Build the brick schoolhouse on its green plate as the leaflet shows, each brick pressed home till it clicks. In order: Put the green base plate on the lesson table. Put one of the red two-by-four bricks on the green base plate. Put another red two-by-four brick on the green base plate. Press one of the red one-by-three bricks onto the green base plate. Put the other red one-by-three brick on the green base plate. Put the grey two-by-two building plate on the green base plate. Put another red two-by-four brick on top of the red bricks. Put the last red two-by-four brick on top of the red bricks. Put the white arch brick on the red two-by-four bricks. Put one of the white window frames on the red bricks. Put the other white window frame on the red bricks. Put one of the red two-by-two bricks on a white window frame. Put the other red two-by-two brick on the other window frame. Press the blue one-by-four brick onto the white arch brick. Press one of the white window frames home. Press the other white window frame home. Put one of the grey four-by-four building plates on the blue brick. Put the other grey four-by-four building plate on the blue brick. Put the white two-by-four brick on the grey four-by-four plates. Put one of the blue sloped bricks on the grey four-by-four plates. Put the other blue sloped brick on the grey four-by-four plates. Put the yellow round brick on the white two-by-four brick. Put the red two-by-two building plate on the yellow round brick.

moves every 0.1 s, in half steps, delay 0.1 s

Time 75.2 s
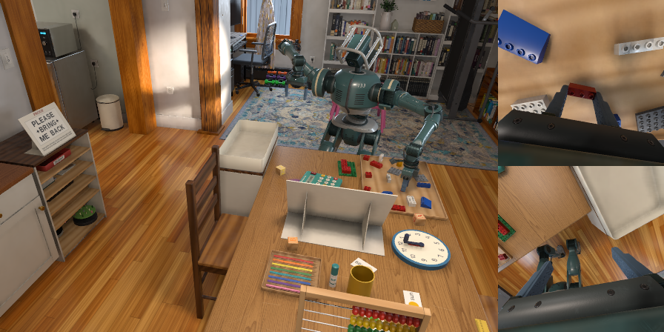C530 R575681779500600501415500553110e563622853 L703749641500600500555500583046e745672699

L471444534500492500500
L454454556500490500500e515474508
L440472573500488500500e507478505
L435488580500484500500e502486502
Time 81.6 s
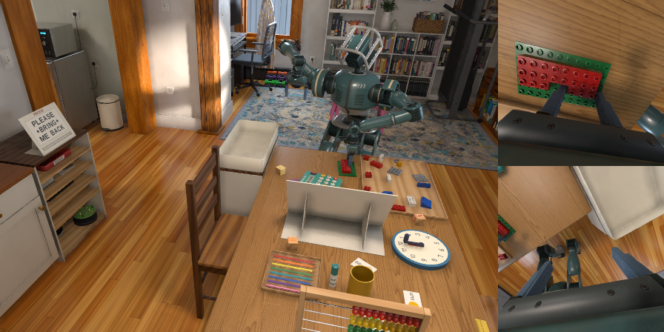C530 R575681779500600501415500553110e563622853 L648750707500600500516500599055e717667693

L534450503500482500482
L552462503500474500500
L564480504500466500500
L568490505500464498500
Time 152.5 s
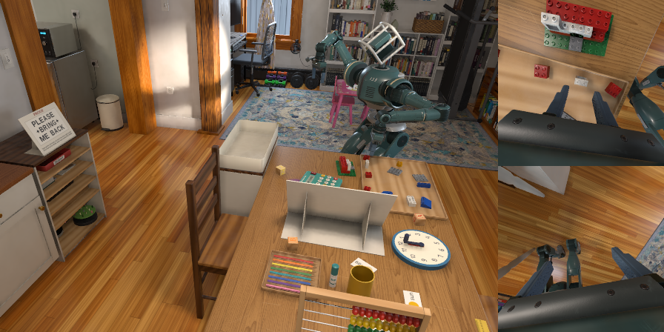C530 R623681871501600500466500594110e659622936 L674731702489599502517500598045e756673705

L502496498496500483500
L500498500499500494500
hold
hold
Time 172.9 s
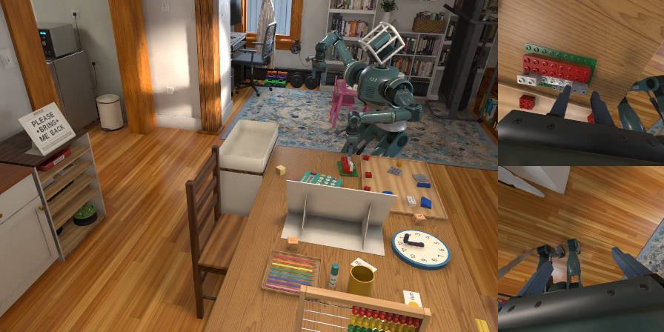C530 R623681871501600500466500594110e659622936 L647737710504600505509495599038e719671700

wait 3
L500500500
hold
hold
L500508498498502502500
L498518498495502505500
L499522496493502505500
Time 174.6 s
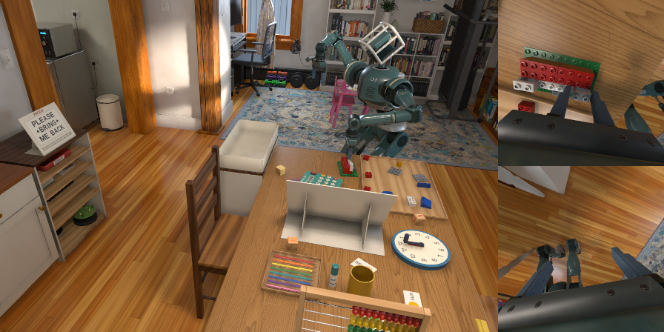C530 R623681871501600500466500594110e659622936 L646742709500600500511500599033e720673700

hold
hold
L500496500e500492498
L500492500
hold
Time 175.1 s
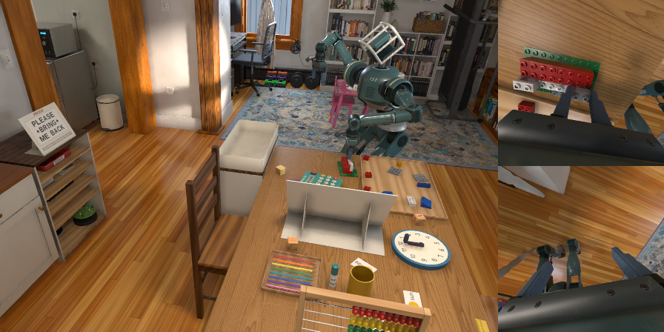C530 R623681871501600500466500594110e659622936 L646742709500600500511500599031e720672700

hold
hold
hold
hold
L500498500
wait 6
L500496500504498499500
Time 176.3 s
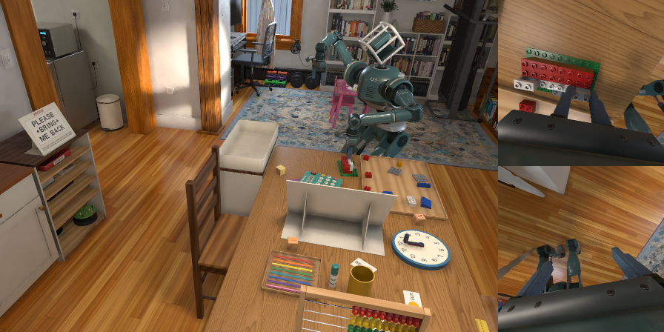C530 R623681871501600500466500594110e659622936 L646741709500600500511500599031e720672700

L502494500510494497500
hold
L502502500
L500504500
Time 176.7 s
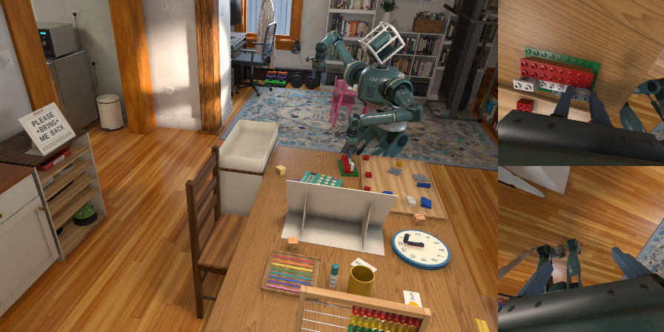C530 R623681871501600500466500594110e659622936 L647740709501600505508495600031e720672700

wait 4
L500500500
hold
hold
L500498500
L500496500
L504496503500498500500
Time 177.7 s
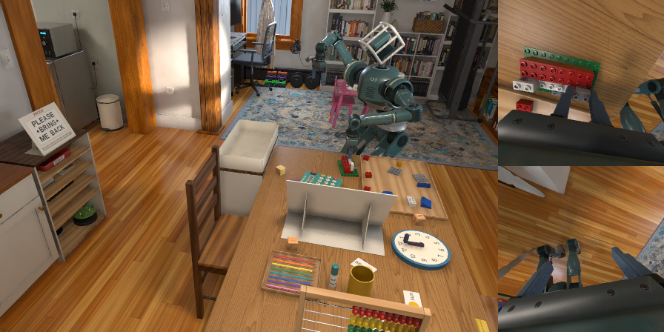C530 R623681871501600500466500594110e659622936 L647741709501600505508495600031e720672700

L506498503500496500500
L504502503
L500504500
L500504500
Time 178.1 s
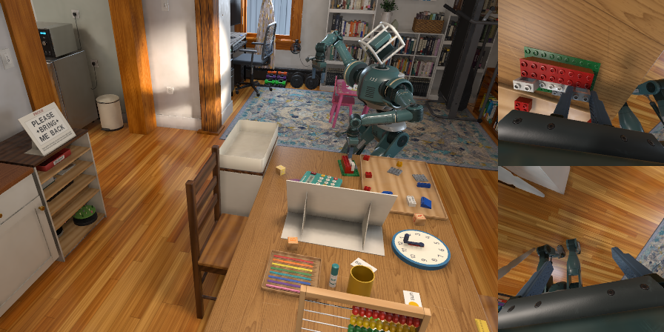C530 R623681871501600500466500594110e659622936 L647740710501600505506495600031e720672700

hold
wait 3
L500502500
hold
hold
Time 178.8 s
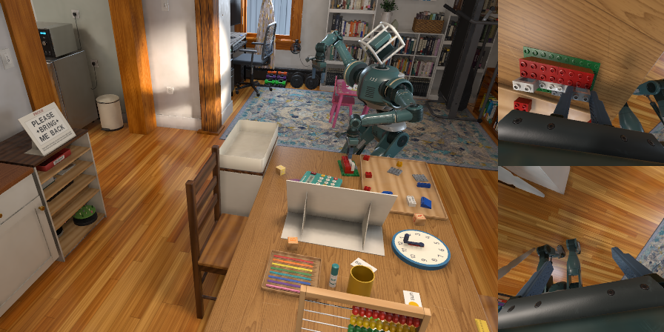C530 R623681871501600500466500594110e659622936 L647741710501600505506495600031e720672700

hold
L500498500
L502496500
L504496503500498500500
L506498503500496500500
L504502503
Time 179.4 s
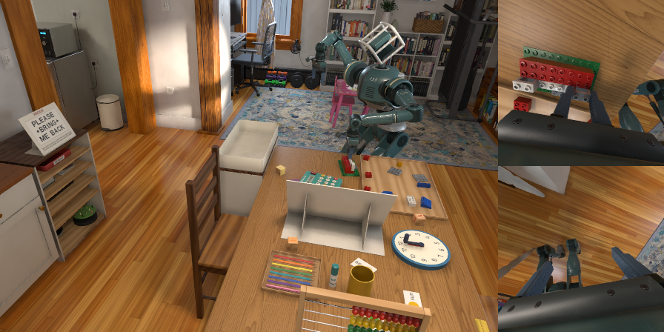C530 R623681871501600500466500594110e659622936 L648741710501600505506495600031e721672700

L500506502
L500508500
L500512500
L500516500
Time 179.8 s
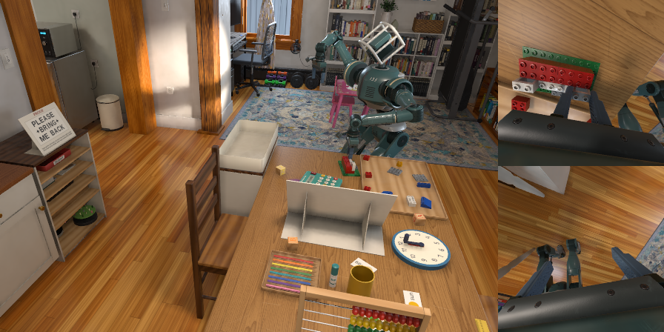C530 R623681871501600500466500594110e659622936 L648742710501600504505496600031e721672700

L502520500
L502524500
L502526500
hold
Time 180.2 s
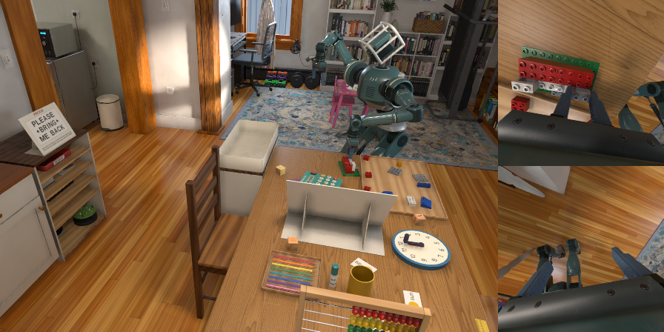C530 R623681871501600500466500594110e659621936 L648742710501600504505496600031e721672700

hold
hold
L500512498
L500502498502500498510
L500498498502500498508
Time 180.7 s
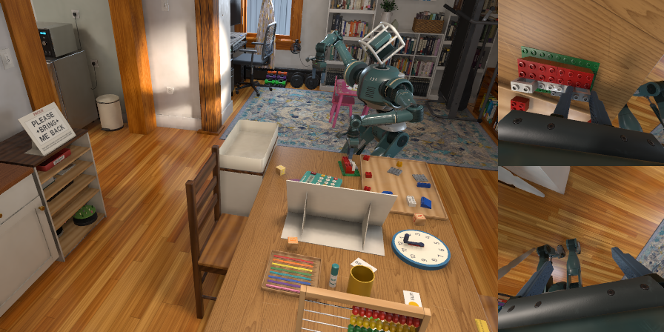C530 R623681871501600500466500594110e659622936 L648742710501600504505496600031e721672700

hold
hold
L500496500
L500480500
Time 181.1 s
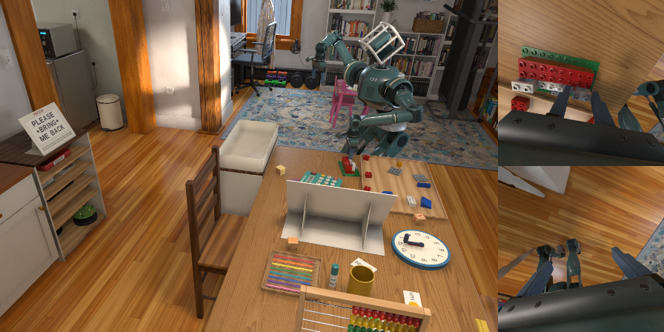C530 R623681871501600500466500594110e659622936 L648742710502600505505495600039e721672700

L504464503498500500500
L519462511498508502500
L538470519498518502507
L559484530498528502500
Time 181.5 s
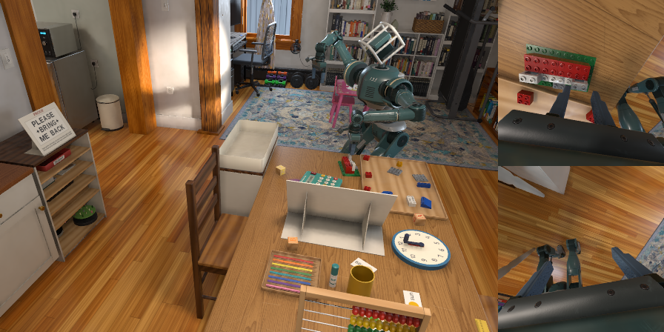C530 R623681871501600500466500594110e659621936 L651735712501600504509496600039e723671700

L570494538498534502500
L574498538498536502500
L574500538498536502500
L568500535498532500500
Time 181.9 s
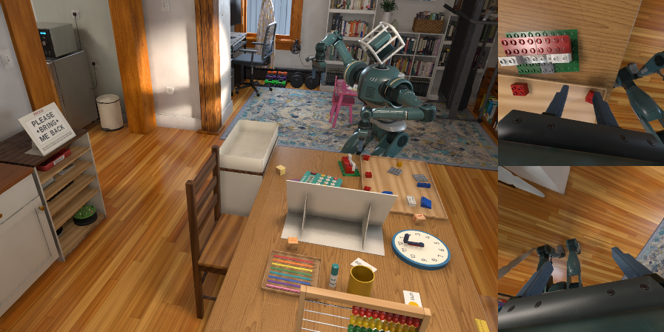C530 R623681871501600500466500594110e659622936 L666733719500600501534499594046e737671700

L557500530498526500500
L541500522500520500500
L528502516500514500500
L513504508
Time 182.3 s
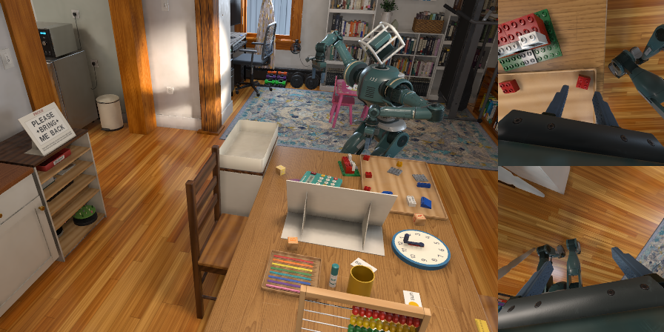C530 R623681871501600500466500594110e659622936 L677733725499600500550501587046e748672702

L504506501
hold
L500502500
hold
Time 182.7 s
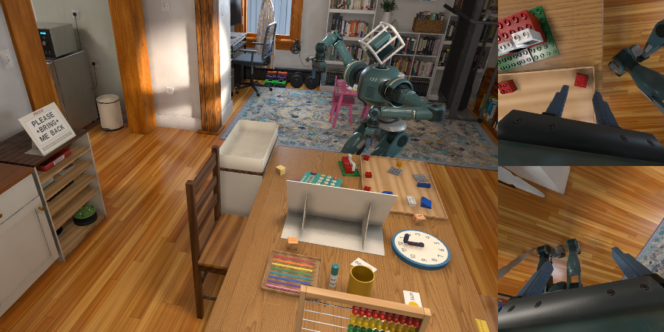C530 R623681871501600500466500594110e659622936 L678734726500600500551501586046e750672703

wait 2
L502512500
L504524501
L502536500
L500542500
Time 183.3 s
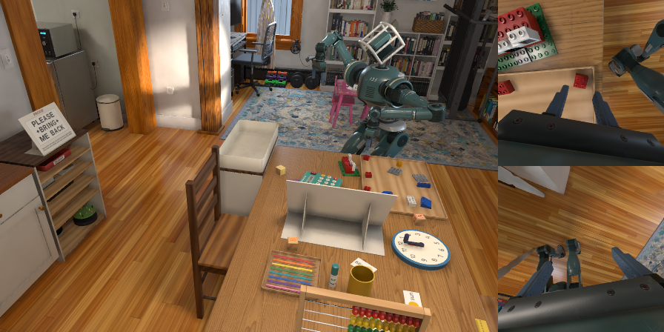C530 R623681871501600500466500594110e659622936 L678737726500600500551500586046e750672703

L500544500
L500540500
L500534500
L500528500
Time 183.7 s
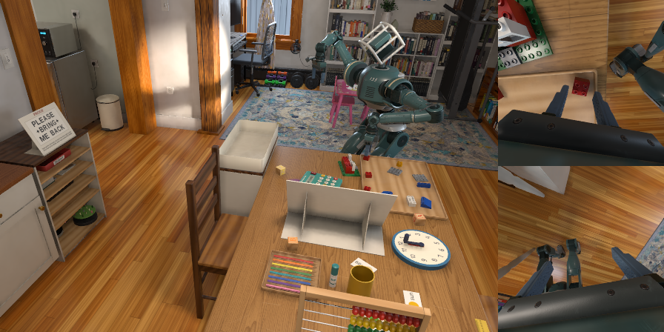C530 R623681871501600500466500594110e659622936 L678746726500600500551500586046e748673702

L500518500
L500510500500500500474
hold
hold
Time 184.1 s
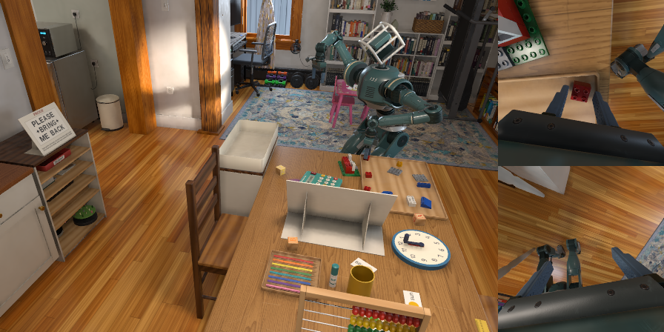C530 R623681871501600500466500594110e659622936 L678751726500600500551500586045e746674702

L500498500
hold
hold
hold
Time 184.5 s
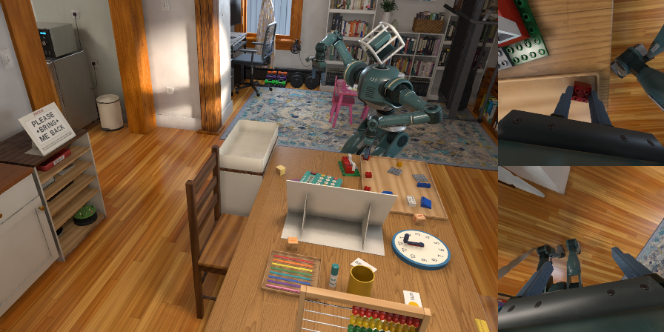C530 R623681871501600500466500594110e659622936 L678750726500600500551500586030e746674702

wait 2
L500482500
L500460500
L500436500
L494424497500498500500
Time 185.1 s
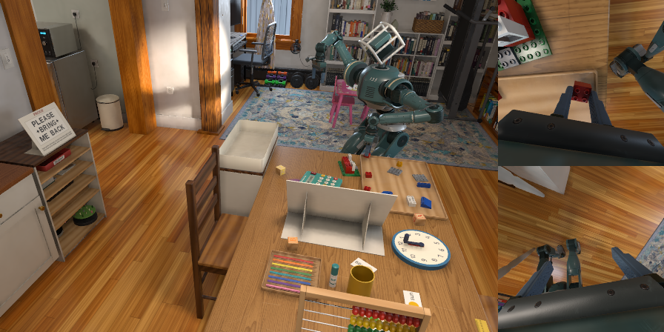C530 R623681871501600500466500594110e659622936 L679745726500600500551500586031e748673702

L471436488500488500500
L447458477500478498500
Re500500498 L425480470500470498500e431488487
L416494465500466500500
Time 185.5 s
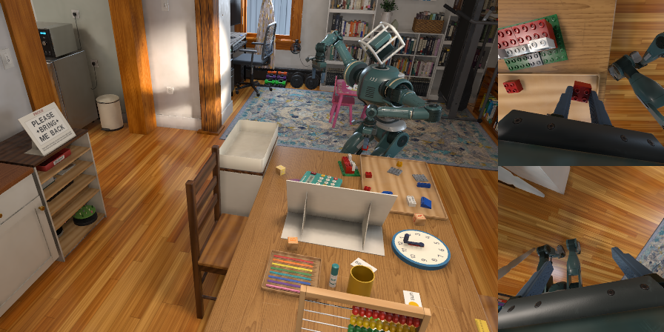C530 R623681871501600500466500594110e659622936 L671732723500600500541500591030e744672701

L412498462498464502500
L414500464500464502500
L424500468500470502500
L437502473500474500500
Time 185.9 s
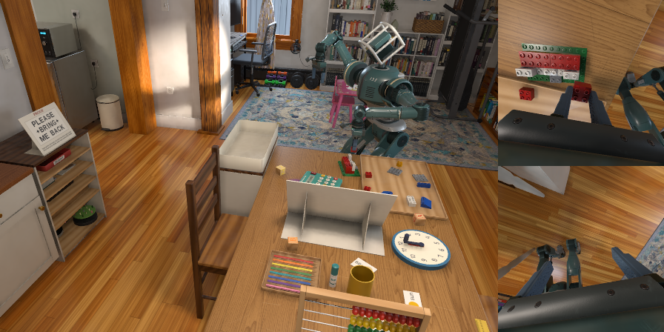C530 R623681871501600500466500594110e659621936 L652732715500600500516500599030e727670700

L452502480498480500500
L468500486498488502500
L483502492500494502500
L496504497
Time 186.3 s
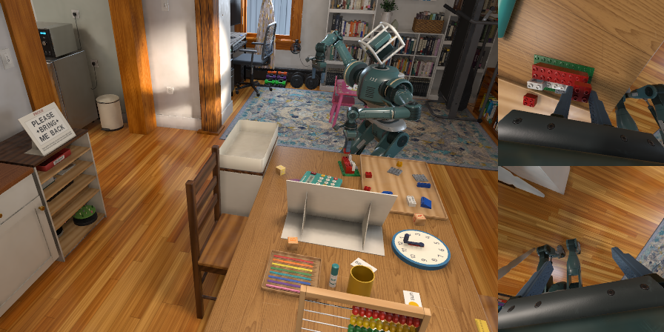C530 R623681871501600500466500594110e659622936 L643732711500600500503500600030e717670701

L500504500
hold
L500502500
hold
hold
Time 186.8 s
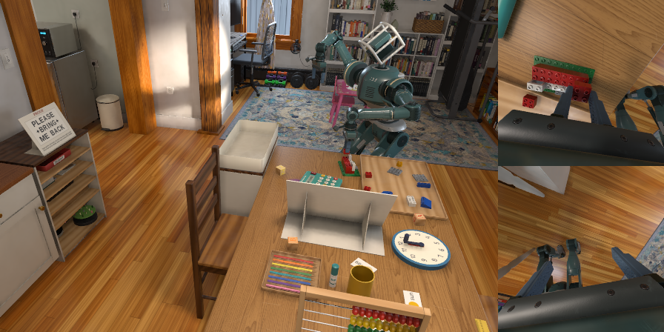C530 R623681871501600500466500594110e659622936 L642733711500600500503500600030e717670701

hold
L500508500
L498514500
L498520500
L500522500
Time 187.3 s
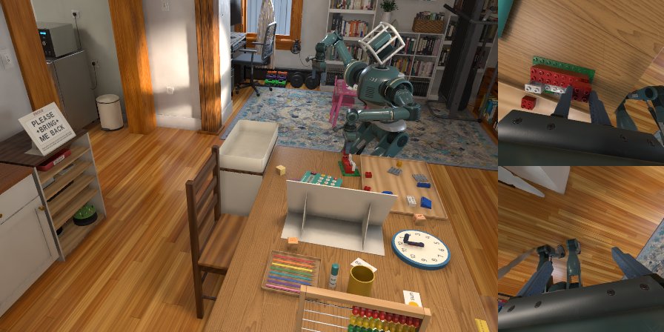C530 R623681871501600500466500594110e659622936 L642735711500600500503500600030e717671701

L502520500e498500502
L504518499e500500502
L502514498
L502510500
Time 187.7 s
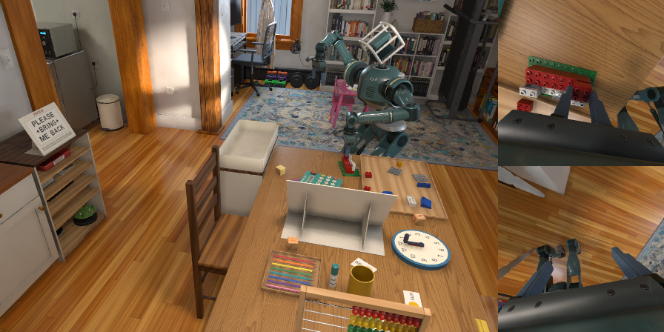C530 R623681871501600500466500594110e659621936 L643739710500600500503500600030e716671701

hold
hold
L500504500
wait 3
L500506500
hold
hold
L500502500
L500498500
hold
L500498502
L500502502
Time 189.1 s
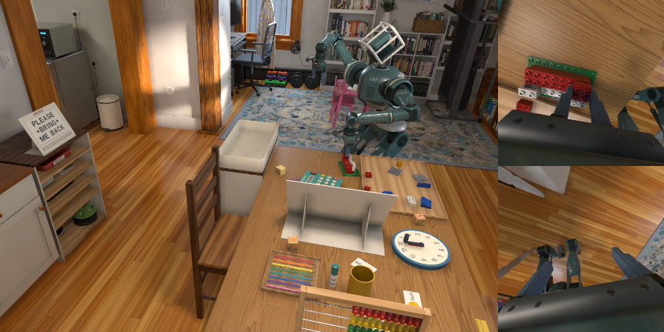C530 R623681871501600500466500594110e659621936 L643739710500600500503500600030e716671701

L500506500
L500510500
L500512500
L500520500
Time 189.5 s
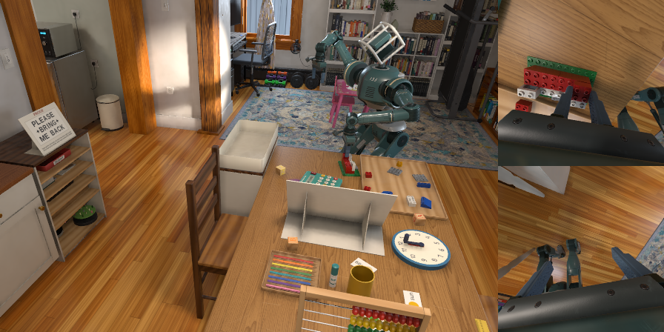C530 R623681871501600500466500594110e659621936 L643740711500600500503500600030e716672701

L500524500
L500524500
hold
L500526500
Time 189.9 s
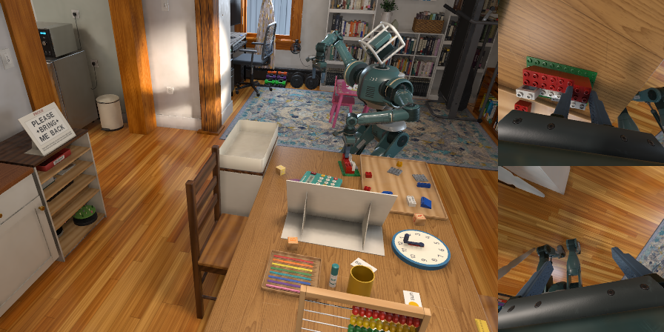C530 R623681871501600500466500594110e659621936 L643740711499600500503500600030e716672701

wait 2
L500512500
L500502500500500498510
L500500500500500498509
hold
